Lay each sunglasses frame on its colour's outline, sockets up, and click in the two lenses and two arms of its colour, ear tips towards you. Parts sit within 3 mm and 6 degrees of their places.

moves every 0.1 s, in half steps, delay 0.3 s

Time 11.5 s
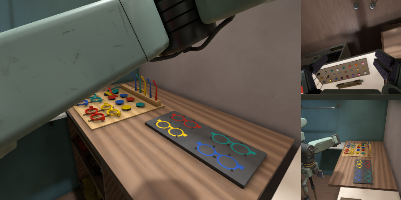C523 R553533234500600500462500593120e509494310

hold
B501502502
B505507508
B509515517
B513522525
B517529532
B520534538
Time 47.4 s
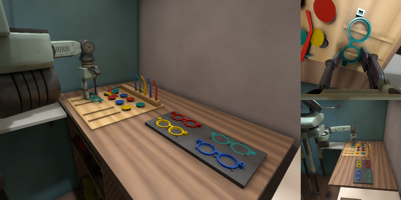C523 R421577453500600500444500417055e366520381

R553462466e508482506
R576472454e514484514
R589486445497498500500
R594492438
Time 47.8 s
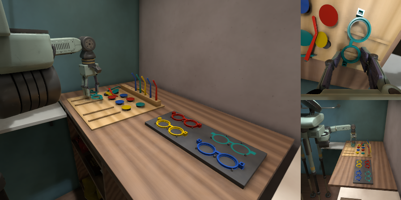C523 R425571450500600501444501417055e366517382

R597496438
R596494440
R595496441
R597496438
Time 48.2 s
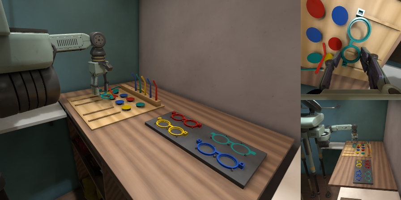C523 R444568438499600500445500417055e372515387

R597496438
R595496441
R595496441
R596496440
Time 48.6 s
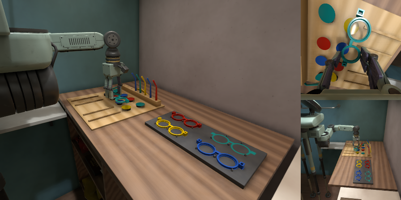C523 R464567425499600500445500417055e382512395

R596496440
R594496438
R593496440500498500500
R596494440
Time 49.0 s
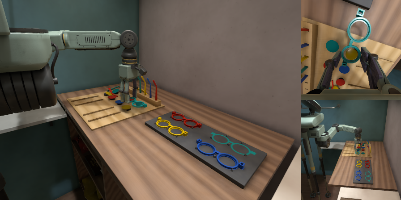C523 R485566412499600500445500417055e398508405

R597494441
R596496440500500497500
R594496438
R593496440
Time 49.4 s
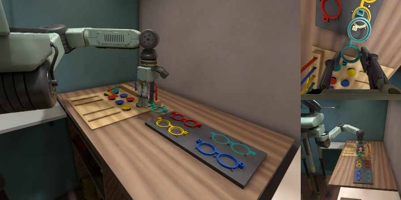C523 R505565399499600500446499416055e419505411

R596496440
R596496440
R596494440
R597494438e609502477
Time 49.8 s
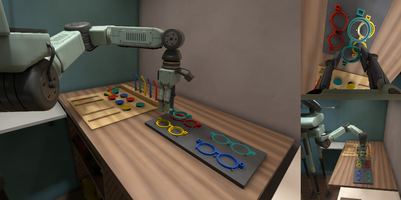C523 R525564386499600500446500416055e442503412

R597496438e606506472
R595502441
R587510448501498498500
R572520456
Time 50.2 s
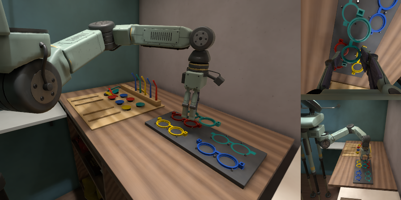C523 R546563372499600500446499416055e466503406

R546528471
R522534487
R507528498
R500518500
